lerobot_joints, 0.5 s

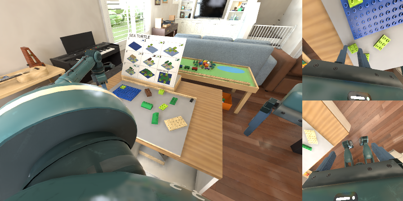R joints 104 17 -77 105 -72 103 -88, 352 -8 247, 0 0 -100, 0 -100 0, 110. L joints -38 65 60 75 66 -102 -44, 216 707 55, 2 0 -100, -12 -99 0, 32. Torso joints 327. Base. Head 52 40. Camera 81 67 465, 47 60 -64, 79 -61 0
{"right_j1.pos": 104.3, "right_j2.pos": 16.8, "right_j3.pos": -76.5, "right_j4.pos": 104.7, "right_j5.pos": -71.8, "right_j6.pos": 103.0, "right_j7.pos": -88.3, "right_grip.pos": 100, "left_j1.pos": -37.5, "left_j2.pos": 64.8, "left_j3.pos": 60.1, "left_j4.pos": 75.3, "left_j5.pos": 66.3, "left_j6.pos": -102.0, "left_j7.pos": -43.6, "left_grip.pos": 29, "t1.pos": 327.4, "forward.pos": 0.0, "left.pos": 0.0, "turn_left.pos": 0.0, "pan.pos": 52.2, "tilt.pos": 40.1}

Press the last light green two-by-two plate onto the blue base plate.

{"right_j1.pos": 104.3, "right_j2.pos": 16.8, "right_j3.pos": -76.6, "right_j4.pos": 104.7, "right_j5.pos": -71.8, "right_j6.pos": 102.9, "right_j7.pos": -88.3, "right_grip.pos": 100, "left_j1.pos": -38.1, "left_j2.pos": 64.1, "left_j3.pos": 61.3, "left_j4.pos": 76.3, "left_j5.pos": 65.9, "left_j6.pos": -102.8, "left_j7.pos": -42.9, "left_grip.pos": 26, "t1.pos": 327.4, "forward.pos": 0.0, "left.pos": -0.1, "turn_left.pos": 0.0, "pan.pos": 52.1, "tilt.pos": 40.1}
